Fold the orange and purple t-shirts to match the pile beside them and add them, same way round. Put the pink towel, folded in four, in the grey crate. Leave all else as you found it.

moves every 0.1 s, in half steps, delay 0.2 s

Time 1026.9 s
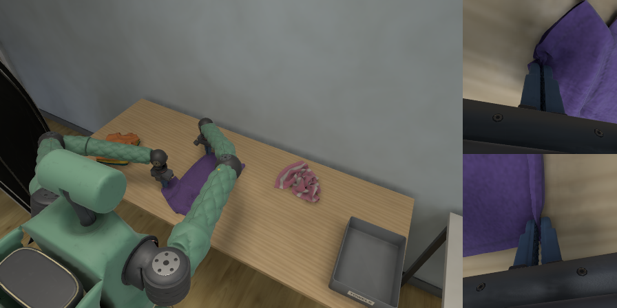C544 R470828596503600498413503549006e502735479 L414827531502600499593497464003e290747527

R508468491507500511495 L520444486505508510500
R511470493508500514500 L525444482506506513500
R515474490508500514500 L531448479508502514500
R516476489510500515500 L537454478510500515500
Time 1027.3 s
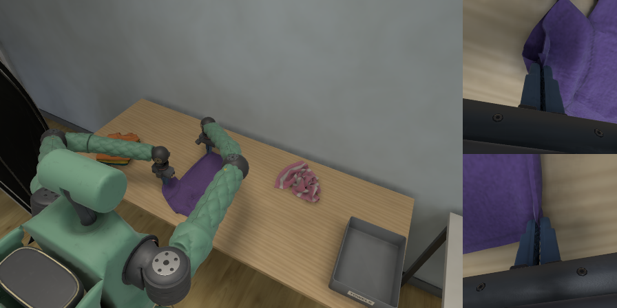C544 R471824596497600502412496548004e510733476 L417819530498600501591503458003e294744530

R517478487509500517500 L542460474510500518500
R517480487510500518500 L545464471510500518500
R518484485509500520500 L547470472510500518500e594494531
R520486486511500521500 L548474471511500521500e601490531
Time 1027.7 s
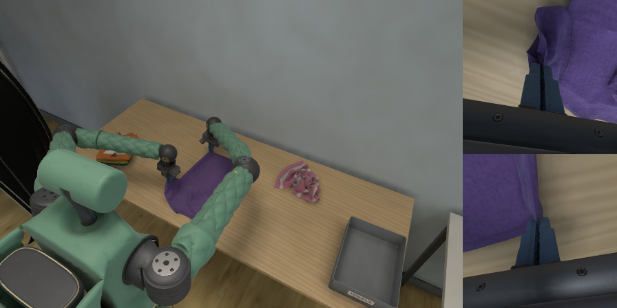C544 R475819594486599508414484548003e521732471 L424809526487599508589515458003e307742536

R521490485511500521500 L551480470511500521500e612468531
R521492485513500522500 L552486468511500521500e620444530
R521494485513500522500 L552490468511500521500e624426526
R523494486513500522500 L550494467513500522500e631424519
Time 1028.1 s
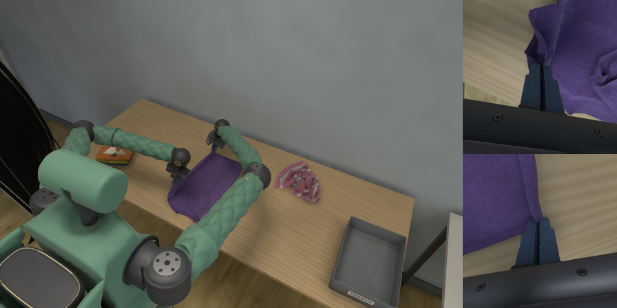C544 R479817592473595515417469546003e532735464 L434804520473595515586530459003e328739542

R523494486511500521500 L552494468513500522500e634420511
R521498485511500521500 L552496468511500521500e640420501
R520498486513500522500 L552500468511500521500e642420490
R521502485513500522500 L549506469512500519500e641428480
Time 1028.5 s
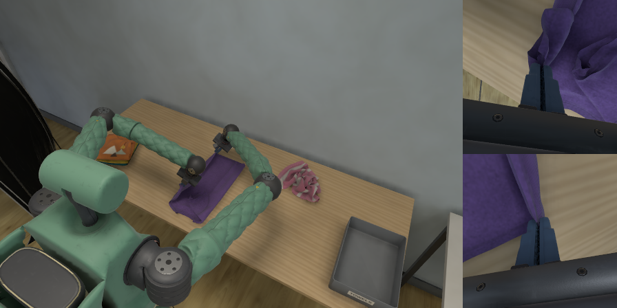C544 R483817589459588523423453543003e541741456 L445804514459588523580547463003e354722546

R520502486511500521500 L549512469512500519500e642436469
R517504487512500519500 L548516471510500518500e631466465
R517510487512500519500 L545522471509500520500e617504465
R516508489510500518500 L542526474510500518500e601524468
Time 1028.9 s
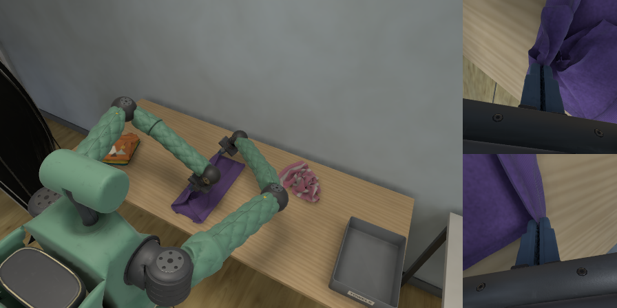C544 R488817587446579530431439538003e548749449 L455805508447579530573561467003e383705542

R513510489509500517500 L539532474510500515500e604508460
R512512491510500515500 L534536479508500514500e599506457
R510512492509500512500 L529534483507500511500e575522466
R509508494505500510500 L523530486506500509500e552534475
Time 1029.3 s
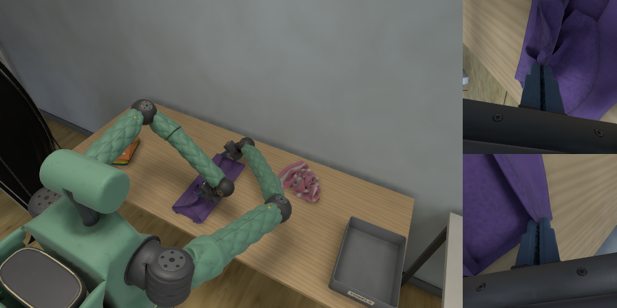C544 R492820585437569535440427533003e551758442 L465811503437569536564572472003e407705534

R503506495503500507500 L513526489504500505500
R500506496502500504500 L507520492502500504500
L502510497
hold
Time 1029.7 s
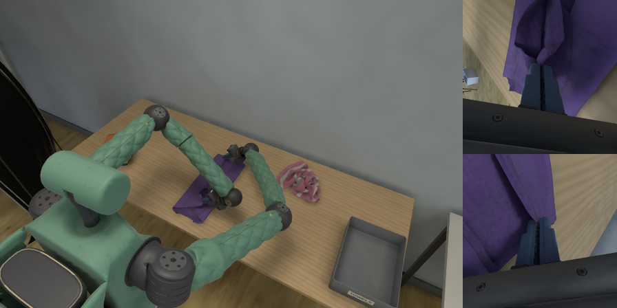C544 R494823583432562538445422530003e551765438 L470818500432563538558578476003e419708528

R498496499
hold
hold
hold
R496496500 L496498500
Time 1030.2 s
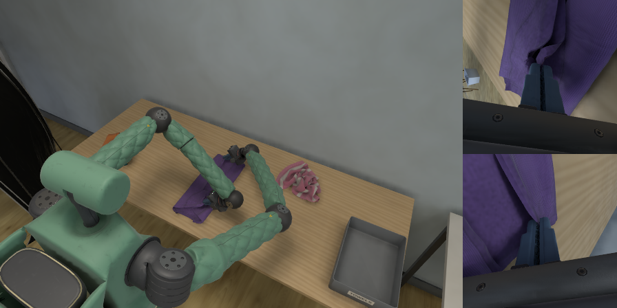C544 R494823583431561539446421529003e551766438 L471820499432562539558578476003e420710528

R493496500 L495498501
hold
hold
hold
R503498495 L498500499
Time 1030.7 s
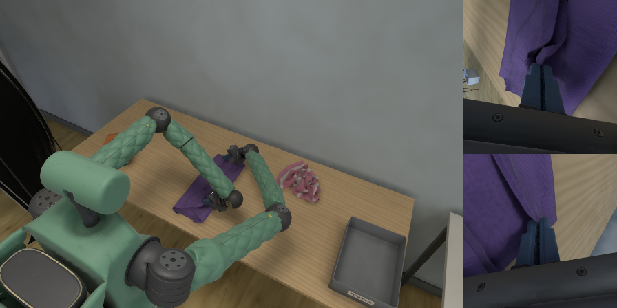C544 R493823583431561539446421529003e551766438 L471820500432562539558578476003e420710528

R509498494 L499504497
R509498494 L499504497
R504498493500500500510 L499502497500500500511
R500498496 L498500499
hold
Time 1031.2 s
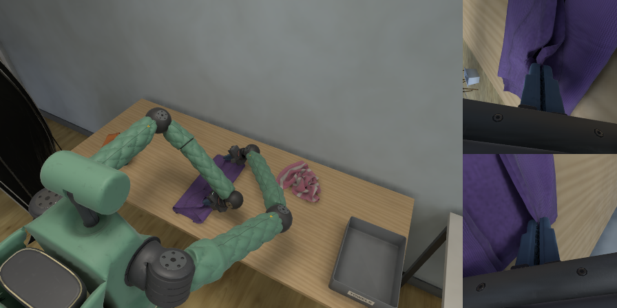C544 R495823582431561539446421529003e552766437 L471821499432562539558578476003e420711528

hold
R497498498500500500513 L498498499500500500513
hold
R498498499
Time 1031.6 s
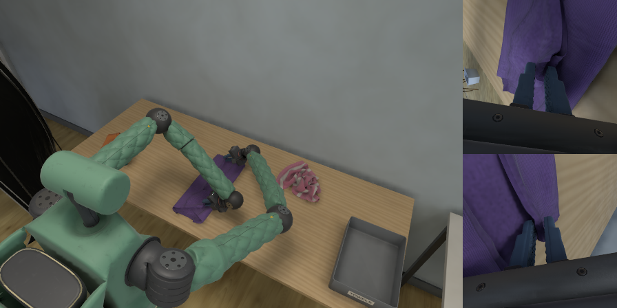C544 R495823582431561539446421529013e552766437 L471821499432562539557578476014e420711528

hold
R498496499 L498496499
R506490494 L506490494
R514482488 L513482489
R526472483 L524472484
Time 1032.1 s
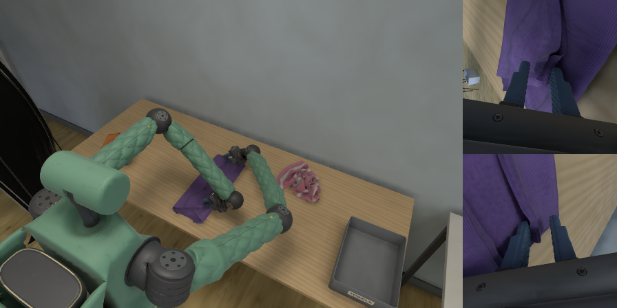C544 R496823582431561539447421529025e552766437 L471821499432562539557578476027e421711528

R529468480 L528468482
R520476486 L520476486
hold
hold
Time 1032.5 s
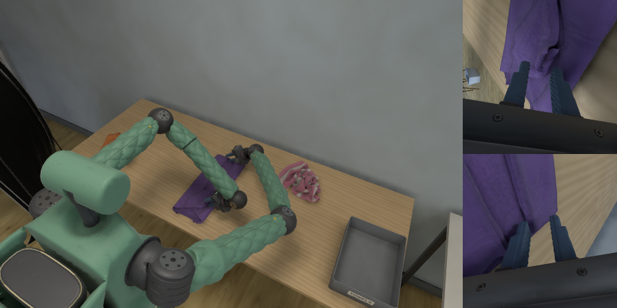C544 R501819579431561539446421529026e556764433 L476817497432562539557578476027e424709526

hold
R501474494490504494500 L495478497501494487500e482486510
R506454487478510489500 L494456494502486473500e459466522
R504442481475516487500 L491446492502482466500e443462529
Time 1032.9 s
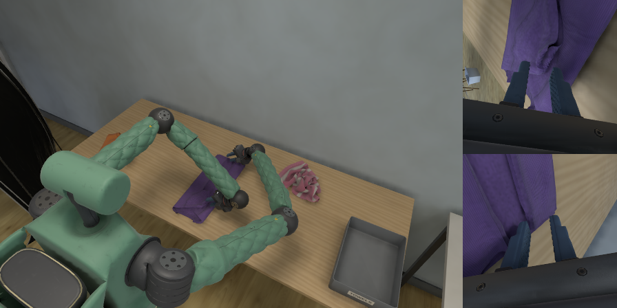C544 R501818579431561539446421529026e557764433 L477816496432562538557578476027e424709526

R499454474473518486503e511434516 L486452492502482466500e437476530
R500458472475518487500e510436511 L487462494501480468500
R505464468474520489500 L486470496501478468503
R503476460475522492500 L483480494501478471500
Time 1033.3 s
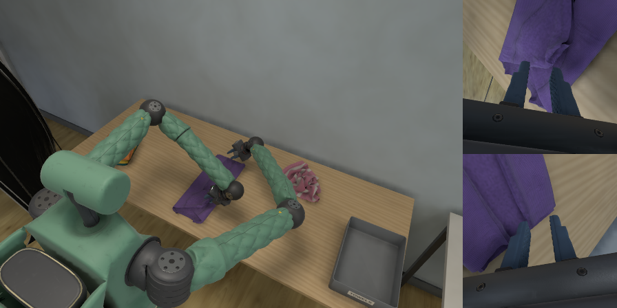C544 R502809575440572534444432547026e562750433 L476807495442575533575564484027e413701531

R501478452475522494500 L478486494502476473500
R500478439477524495500 L472488497500474472500
R499480429477526495500 L464490497500474472500
R495482420477528495500 L459490498499474474500
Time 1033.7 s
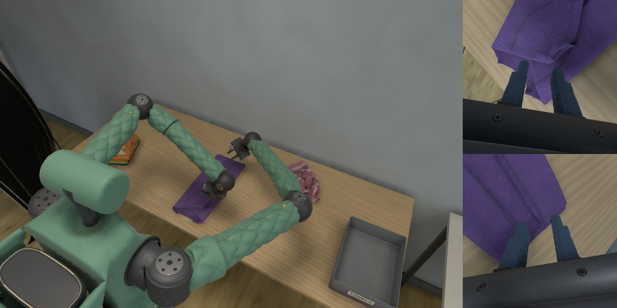C544 R503804567450581529449445567029e567737431 L472802494455586525589546498030e400698536

R494484413477530495500e526460469 L456492499498472476500
R494486405479530496500e527462463 L454492503498470476500e416508519
R490486405479530499503e525470459 L452492502499470478500
R486488400479530499500e524472461 L452492502499472478500
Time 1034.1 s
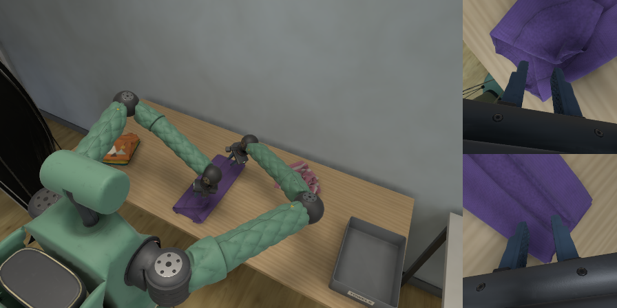C544 R503801551458587525464459584029e574727422 L465801494469593518594529516030e382698542

R483492396479532496500 L451496501496470479500
R478494398480532495500 L452498502495470481500
R473488402481532496500 L454492503497470482503
R466494402481532496500 L456498499496468484500
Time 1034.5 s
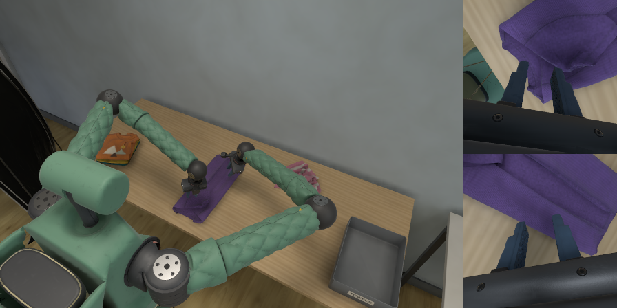C544 R501799530464591521484472595032e580719411 L455800494481598511592514536030e363700545

R461498406481532496500e508478484 L460498497494468482500
R455502412483532494500 L464504497493468484500
R451510412484532492500 L466510498494468487500
R445522413485532493500 L469520497494468487500
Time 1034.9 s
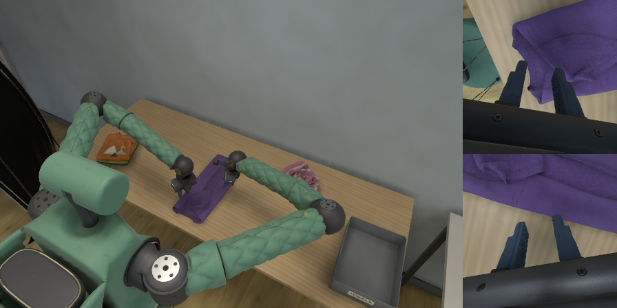C544 R495798510472595516506485599032e584713404 L446800494492600505582504556033e345703545

R444528415488530493500e493506515 L473524498494470487500e448530494
R444536419488528493500e489510526 L475528494495472490500e456530495
R443540421488528493503e488518532 L478532494494472491500
R448538431490524494500e488524532 L480532495494476494500
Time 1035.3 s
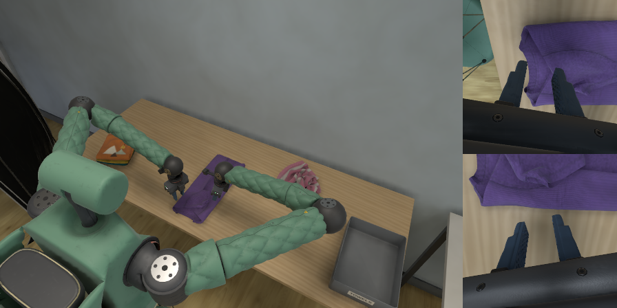C544 R484802492480597512528494596032e584711404 L440803494502600500568499574033e331709544

R456532445493518496500e487526529 L486526496496480495500
R465524458495514497500e489522526 L489520496498484496500
R475518468497510498500 L493512496498490496500
R485510482 L498504496
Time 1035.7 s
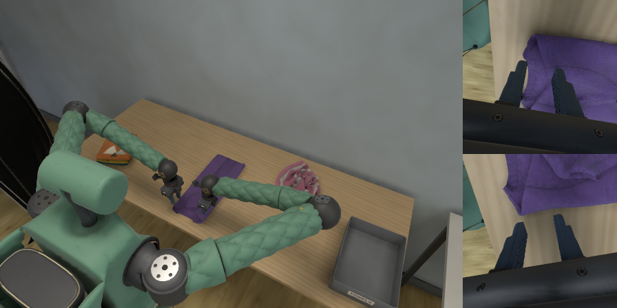C544 R473810478486599509544498590035e581715409 L436810494507600496553500585033e323715543

R496502491498502499500 L499500497500498500500
hold
hold
hold
